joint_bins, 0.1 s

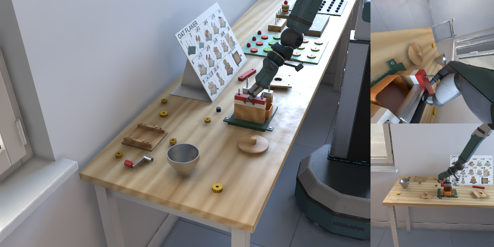R joints 40 58 94 -20 -45, 560 -431 111, -3 -53 -85, 100 -9 3, 16, tips 15 25 124, 15 69 125, 6 43 72. Torso joints 756. Base. Camera 1842 -159 849, -78 -32 -54, -35 93 -5

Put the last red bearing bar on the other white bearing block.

128 128 128 128 128 46 128 127 128 128 129 128 128 128 128 128 128 128 128
